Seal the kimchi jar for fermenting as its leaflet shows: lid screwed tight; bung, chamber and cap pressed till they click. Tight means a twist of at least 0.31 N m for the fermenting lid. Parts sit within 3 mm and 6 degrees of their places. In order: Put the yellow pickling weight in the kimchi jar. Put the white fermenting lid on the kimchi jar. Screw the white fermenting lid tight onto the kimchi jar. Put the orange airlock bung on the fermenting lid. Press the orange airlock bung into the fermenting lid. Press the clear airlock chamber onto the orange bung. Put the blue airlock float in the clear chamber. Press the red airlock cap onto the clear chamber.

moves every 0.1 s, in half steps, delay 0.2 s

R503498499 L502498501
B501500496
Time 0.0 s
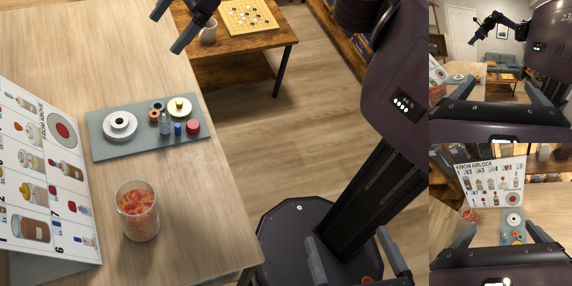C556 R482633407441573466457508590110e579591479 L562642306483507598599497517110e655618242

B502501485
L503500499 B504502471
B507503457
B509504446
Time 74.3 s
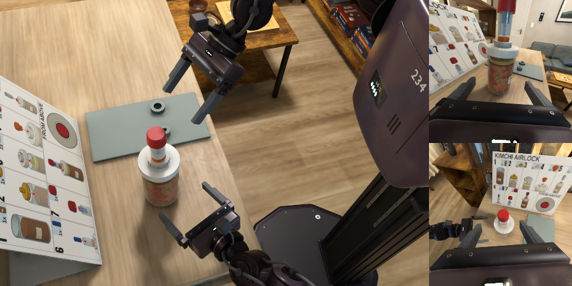C556 R493642367447573458438501579084e542591469 L495696344436521574576500565110e588647245

hold
hold
hold
hold
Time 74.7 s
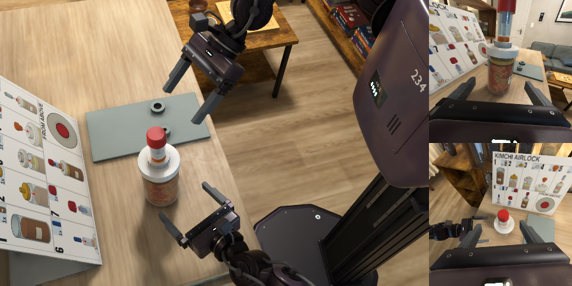C556 R493641367447573458438501579084e542591469 L495696344436521574576500565110e588647245

done
